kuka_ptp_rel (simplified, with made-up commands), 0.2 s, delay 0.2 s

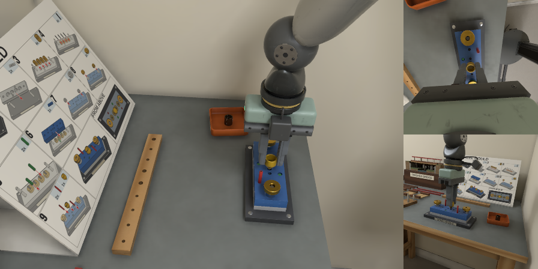R joints 28 30 7 116 -6 35 73, 464 -173 70, 0 0 -100, -100 1 0, 21. Torso joints 557. Base. Camera 546 321 532, 7 -76 -64, -100 -9 0

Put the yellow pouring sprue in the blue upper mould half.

PTP_REL {A1 -0.18, A2 0.61, A3 -0.16, A4 0.04, A5 -0.08, A6 -0.66, A7 0.11}
GRIP(0.0)
